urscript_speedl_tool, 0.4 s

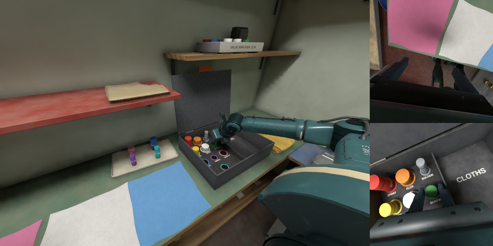R 157 435 567, -21 82 53, 93 0 36, 34. L -390 287 15, 0 100 0, 84 0 55, 110. Base. Head -33 30. Camera 497, 0 50 87, 100 0 0

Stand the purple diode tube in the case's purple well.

speedl(in_tool([0.008, -0.034, -0.083, 0.01, 0.00, -0.02]), a=5) # right
rq_move(176) # right
speedl(in_tool([0.000, 0.000, 0.000, 0.00, 0.00, 0.00]), a=5) # left
rq_move(0) # left
set_base([0.000, 0.000, 0.000])
set_head([0.00, 0.00])
